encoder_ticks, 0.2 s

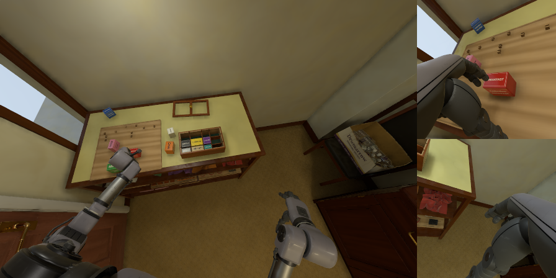R joints -18 0 137 0 -82 0, 350 -270 1103, 0 0 -100, 100 0 0, 96, tips 15 -12 123, 26 105 124, 5 106 125, -16 106 122, -40 102 103. L joints -18 35 96 -3 -66 81, 348 558 981, 1 -1 -100, -42 -91 0, 92, tips 15 7 124, 25 -100 125, 5 -100 125, -11 -40 66, -27 -38 59. Torso joints 688. Base. Camera 221 22 1783, 44 16 -88, 34 -94 0
1841,2047,3610,2048,1113,2047,96,15,-12,123,26,105,124,5,106,125,-16,106,122,-40,102,103,1843,2450,3137,2014,1298,2970,92,15,7,124,25,-100,125,5,-100,125,-11,-40,66,-27,-38,59,688,0,0,2048

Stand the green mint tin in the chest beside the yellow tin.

1841,2046,3610,2047,1113,2047,96,15,-12,123,26,105,124,5,106,125,-16,106,122,-40,102,103,1867,2466,3085,2027,1208,3110,92,15,7,124,26,-100,125,5,-100,125,-12,-40,65,-27,-38,59,688,0,0,2048
